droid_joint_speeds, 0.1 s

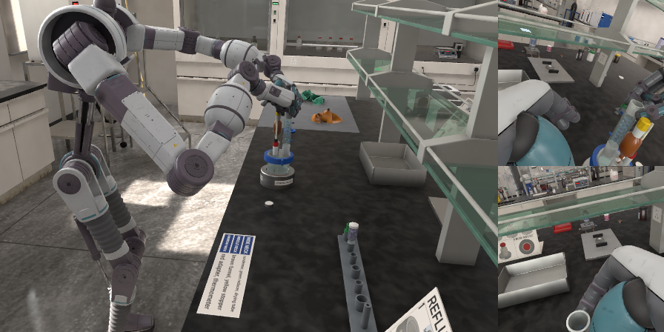R joints 52 24 -45 120 9 -90 103, 700 14 1101, 39 53 -75, 80 -60 0, 13, tips 22 33 153, 24 77 155, 9 55 79. L joints 91 58 -92 86 144 -49 -16, 701 209 1085, -40 -65 -65, -85 53 -1, 119, tips 21 14 152, 30 -130 154, 6 -130 154. Torso joints 547. Base. Camera 364 -1474 1512, 11 92 -39, 99 -11 3

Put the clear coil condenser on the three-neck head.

[0.00, 0.00, 0.00, 0.01, 0.00, -0.01, 0.00, 0.88, -0.010, -0.011, 0.000, 0.000, 0.023, 0.002, 0.000, 0.000, 0.000, 0.00, 0.00, 0.00, 0.01, 0.00, 0.00, 0.00, 0.00, 0.000, 0.000, 0.000, 0.000, 0.000, 0.000, 0.000, 0.000, 0.000, 0.000, 0.000, 0.000, 0.00]
